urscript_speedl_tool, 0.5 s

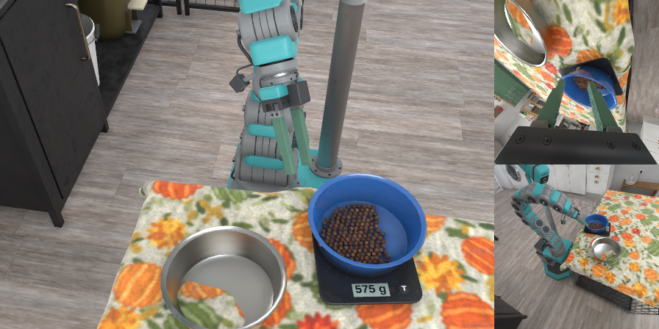R 88 696 638, 23 78 -58, 58 37 72, 42. Camera 1587, 0 74 67, 100 0 0

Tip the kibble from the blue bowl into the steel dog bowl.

speedl(in_tool([-0.116, 0.171, 0.026, -0.31, -0.44, -0.35]), a=5)
rq_move(121)
